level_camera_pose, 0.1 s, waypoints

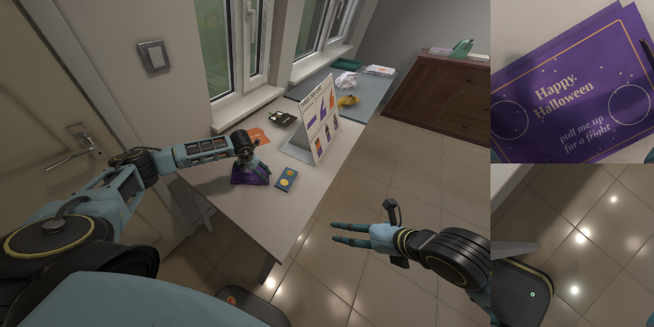R 337 481 178, 0 87 50, 100 0 1, 112, tips 19 -79 123, 19 78 123, -19 79 124, -19 -78 123. L 29 552 475, 19 94 29, 84 0 -54, 112, tips 19 79 123, 19 -78 123, -19 -80 122, -19 79 123. Base. Head 25 47. Camera 572, 0 73 68, 100 0 0
R584620295500587550600500501112t500500500i500500500m500500500r500500500 L507638369519594529584500446112t500500500i500500500m500500500r500500500 B500500500 E500500

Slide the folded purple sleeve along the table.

Rt500499500 L505639354511594533595500468112m500502501 E498500
